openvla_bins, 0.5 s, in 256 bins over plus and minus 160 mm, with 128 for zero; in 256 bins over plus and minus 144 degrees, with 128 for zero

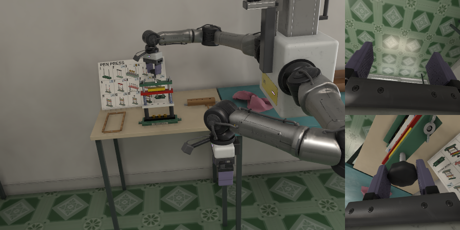R -96 -233 1745, 8 89 45, -76 -23 60, 46. L 144 158 955, 8 89 45, -2 -45 89, 94. Base. Camera 1628, -8 -89 -45

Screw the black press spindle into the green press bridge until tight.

128 128 128 129 134 131 152 128 128 128 128 128 128 255 128 128 128
